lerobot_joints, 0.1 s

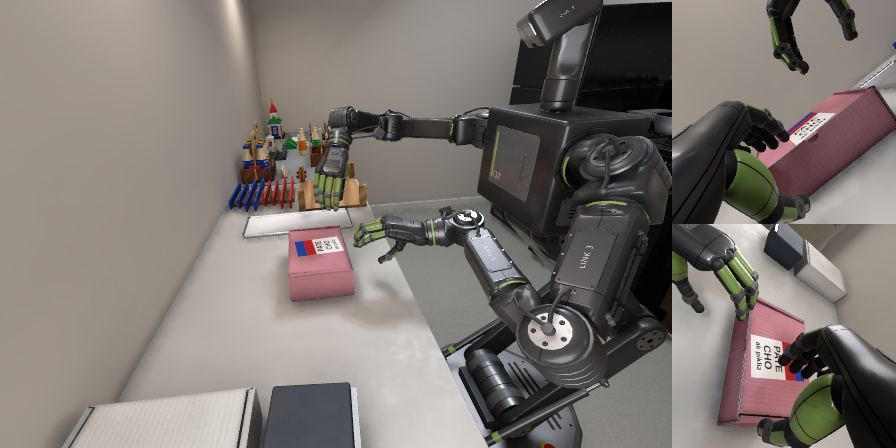R joints 86 42 -74 97 97 -64 -20, 506 -91 995, 9 2 -100, 31 95 5, 60, tips 15 9 124, 21 84 125, 4 84 125, -12 85 122, -28 87 110. L joints 47 38 -82 136 -26 -80 79, 438 39 917, 66 -17 -73, -71 18 -68, 60, tips 15 -9 124, 21 -84 126, 4 -84 125, -12 -88 121, -28 -87 109. Torso joints 372. Base. Camera 554 697 1312, -5 -90 -44, -100 8 -5
{"right_j1.pos": 86.4, "right_j2.pos": 42.4, "right_j3.pos": -74.5, "right_j4.pos": 97.5, "right_j5.pos": 97.2, "right_j6.pos": -64.2, "right_j7.pos": -19.6, "right_grip.pos": 63, "right_thumb_x.pos": 15.2, "right_thumb_y.pos": 8.8, "right_thumb_z.pos": 124.1, "right_index_x.pos": 21.5, "right_index_y.pos": 84.2, "right_index_z.pos": 125.5, "right_middle_x.pos": 4.2, "right_middle_y.pos": 84.0, "right_middle_z.pos": 125.2, "right_ring_x.pos": -12.4, "right_ring_y.pos": 84.8, "right_ring_z.pos": 122.0, "right_little_x.pos": -27.6, "right_little_y.pos": 86.6, "right_little_z.pos": 109.5, "left_j1.pos": 46.9, "left_j2.pos": 37.6, "left_j3.pos": -82.3, "left_j4.pos": 135.8, "left_j5.pos": -25.8, "left_j6.pos": -80.2, "left_j7.pos": 78.6, "left_grip.pos": 63, "left_thumb_x.pos": 14.6, "left_thumb_y.pos": -8.9, "left_thumb_z.pos": 124.2, "left_index_x.pos": 21.3, "left_index_y.pos": -84.3, "left_index_z.pos": 125.5, "left_middle_x.pos": 3.7, "left_middle_y.pos": -84.3, "left_middle_z.pos": 125.1, "left_ring_x.pos": -12.3, "left_ring_y.pos": -88.2, "left_ring_z.pos": 121.2, "left_little_x.pos": -27.5, "left_little_y.pos": -86.6, "left_little_z.pos": 109.3, "t1.pos": 371.8, "forward.pos": 0.0, "left.pos": 0.0, "turn_left.pos": 0.0}

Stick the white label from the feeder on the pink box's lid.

{"right_j1.pos": 87.7, "right_j2.pos": 47.6, "right_j3.pos": -72.2, "right_j4.pos": 97.5, "right_j5.pos": 102.1, "right_j6.pos": -68.2, "right_j7.pos": -24.1, "right_grip.pos": 63, "right_thumb_x.pos": 15.4, "right_thumb_y.pos": 8.9, "right_thumb_z.pos": 124.0, "right_index_x.pos": 21.4, "right_index_y.pos": 84.4, "right_index_z.pos": 125.5, "right_middle_x.pos": 4.3, "right_middle_y.pos": 83.9, "right_middle_z.pos": 125.0, "right_ring_x.pos": -12.4, "right_ring_y.pos": 85.1, "right_ring_z.pos": 122.1, "right_little_x.pos": -27.5, "right_little_y.pos": 86.5, "right_little_z.pos": 109.6, "left_j1.pos": 53.7, "left_j2.pos": 48.1, "left_j3.pos": -76.3, "left_j4.pos": 141.5, "left_j5.pos": -6.1, "left_j6.pos": -76.5, "left_j7.pos": 76.0, "left_grip.pos": 63, "left_thumb_x.pos": 14.7, "left_thumb_y.pos": -8.8, "left_thumb_z.pos": 124.0, "left_index_x.pos": 21.3, "left_index_y.pos": -84.5, "left_index_z.pos": 125.5, "left_middle_x.pos": 3.7, "left_middle_y.pos": -84.5, "left_middle_z.pos": 125.1, "left_ring_x.pos": -12.4, "left_ring_y.pos": -85.5, "left_ring_z.pos": 121.4, "left_little_x.pos": -27.6, "left_little_y.pos": -86.8, "left_little_z.pos": 109.2, "t1.pos": 371.2, "forward.pos": 0.0, "left.pos": 0.0, "turn_left.pos": 0.0}
